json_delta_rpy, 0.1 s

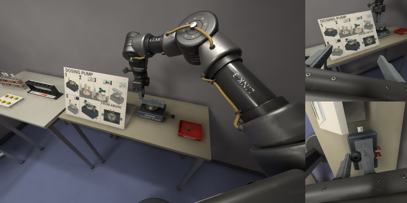R 633 -81 1031, -1 0 -100, 89 -45 -1, 25. L 446 468 1083, 63 -76 -15, -76 -56 -34, 110. Head -14 44. Camera 129 -19 1467, 70 -17 -70, -24 -97 0

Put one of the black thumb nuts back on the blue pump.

{"right": {"position": {"x": 3.5, "y": -0.9, "z": -7.8}, "rotation": {"roll": 0.1, "pitch": 0.0, "yaw": -0.8}, "grip": 0.12}}
